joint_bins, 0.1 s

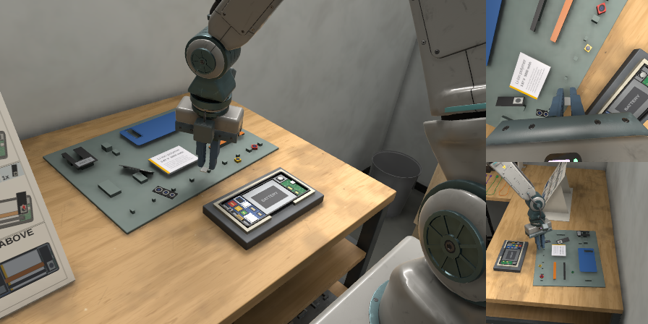R joints 22 31 26 118 -32 31 -98, 525 -17 50, 11 -5 -99, -81 -59 -5, 11. Torso joints 528. Camera 33 378 479, 59 -58 -56, -67 -74 7

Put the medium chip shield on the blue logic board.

126 126 124 130 136 129 145 21 128
